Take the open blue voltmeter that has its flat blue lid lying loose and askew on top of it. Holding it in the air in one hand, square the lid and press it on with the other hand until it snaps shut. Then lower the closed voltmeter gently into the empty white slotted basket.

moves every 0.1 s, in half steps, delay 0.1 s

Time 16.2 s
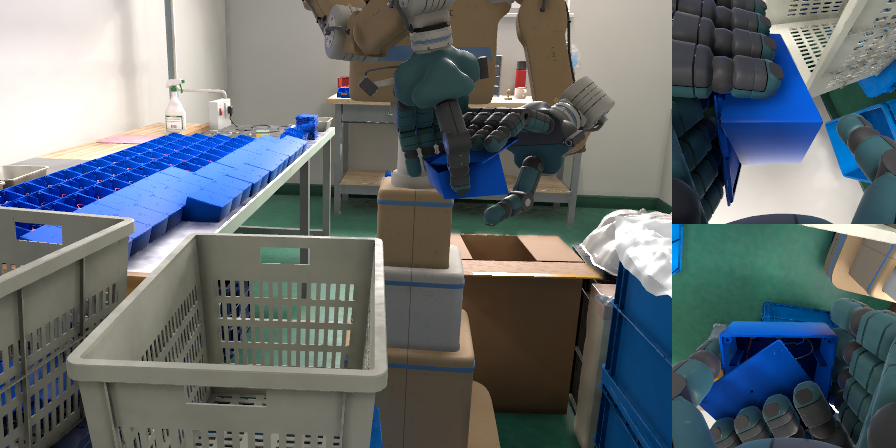C515 R546541500519598510489492599093t500434680i543553683m514553683r486553683l457553683e510491573 L562545500427538444536592517105t500567680i543436684m514436684r486436684l457436684e627543616

L498496504i500500499
R496494505 L497492502i500501500
Ll500501500
hold
hold
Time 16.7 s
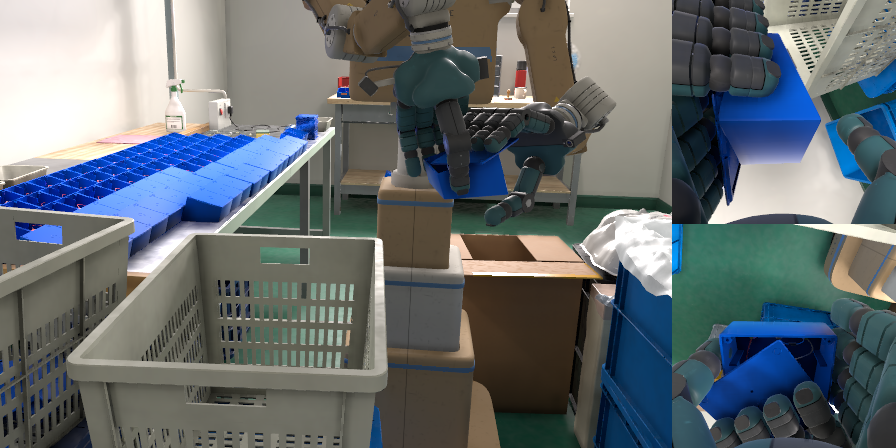C515 R546541500519598510489492599093t500434680i543553683m514553683r486553683l457553683e510490573 L563545500426539444536592516105t500567680i543436684m514436684r486436684l457436684e627542616

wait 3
L500498503
L501500504500504500500
L500500507503510500500
L500498507506516501500
L503496508508522501500l500501500
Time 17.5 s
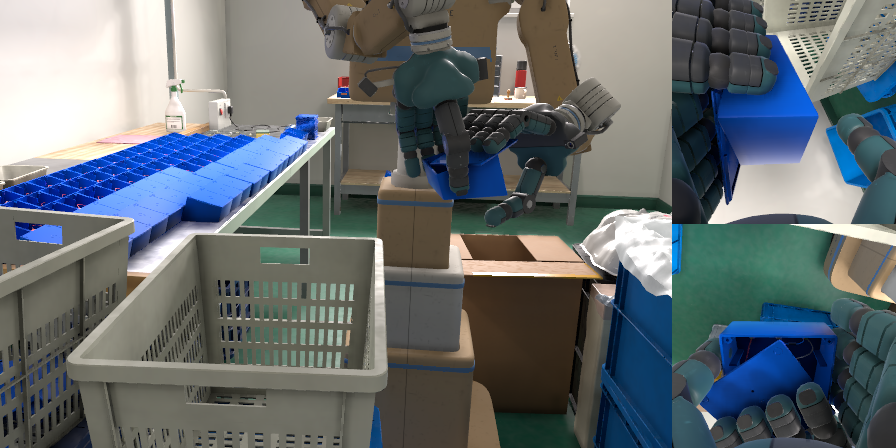C515 R545541500519598510489492599093t500434680i543553683m514553683r486553683l457553683e510491573 L563546501424539447536592516105t500567680i543436684m514436684r486436684l457436684e629542614

L503496508510524503500
L503496508510524503500
L503496508508526501500
L500496507508526501500l500502500
L501496504508524501500
